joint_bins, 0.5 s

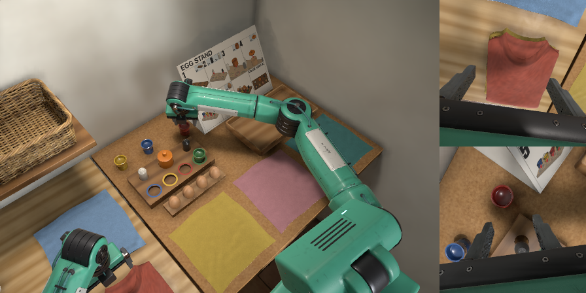R joints 94 25 -91 61 -105 90 -97, 798 -246 121, 21 -22 -95, -74 -67 0, 60. L joints 95 60 -80 121 100 -101 62, 477 280 169, -1 0 -100, 0 -100 0, 110. Torso joints 524. Base. Camera 90 266 1070, 44 -43 -79, -69 -72 1

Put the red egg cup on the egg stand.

120 108 126 77 125 117 122 139 128 128 128 128 128 128 128 255 128 128 128 128
